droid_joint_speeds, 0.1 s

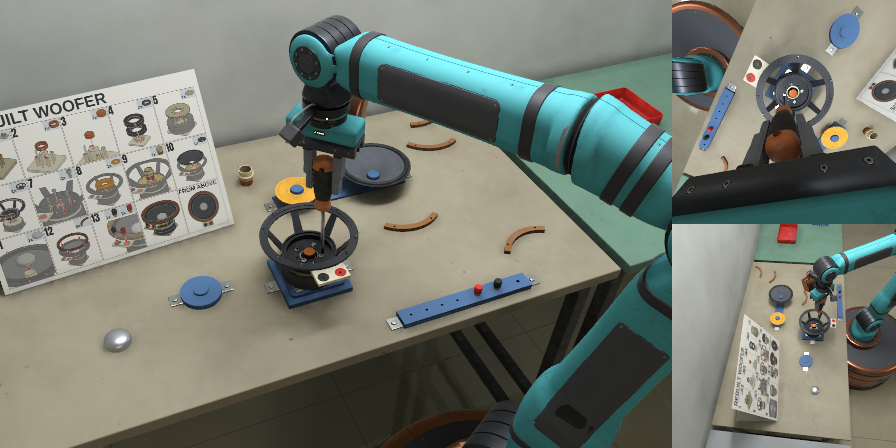R joints -36 -18 112 1 86 72, 392 246 222, -2 1 -100, 58 81 0, 33. Camera -450 467 901, 72 -21 -66, -25 -97 3

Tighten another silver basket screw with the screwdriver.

[-0.03, 0.02, -0.01, -0.03, 0.02, -2.01, 0.79]
